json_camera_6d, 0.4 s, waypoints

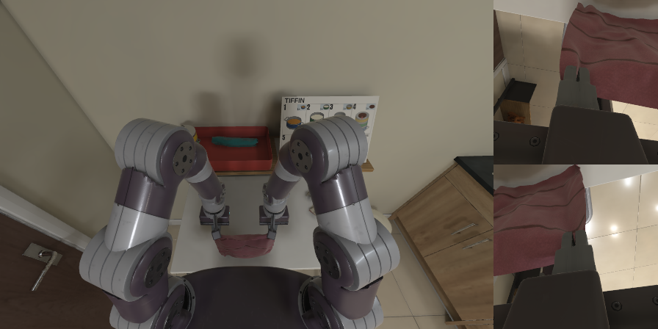R 94 242 686, 4 74 68, 100 -3 -3, 2. L -110 243 682, -4 75 66, 100 3 3, 2. Base. Head 0 48. Camera 1006, 0 -67 -74
{"right": {"position": [0.094, 0.242, 0.686], "rotation": [0.001, -0.676, 0.737, 0.999, -0.030, -0.029], "gripper": 0.002}, "left": {"position": [-0.110, 0.243, 0.682], "rotation": [-0.007, -0.666, 0.746, 0.999, 0.028, 0.034], "gripper": 0.002}, "base": [0.000, 0.000, 0.000], "head": [-0.001, 0.838]}

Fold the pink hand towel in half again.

{"right": {"position": [0.094, 0.242, 0.686], "rotation": [0.003, -0.677, 0.736, 0.999, -0.029, -0.030], "gripper": 0.000}, "left": {"position": [-0.110, 0.243, 0.682], "rotation": [-0.006, -0.666, 0.746, 0.999, 0.029, 0.034], "gripper": 0.000}, "base": [0.000, 0.000, 0.000], "head": [-0.002, 0.838]}
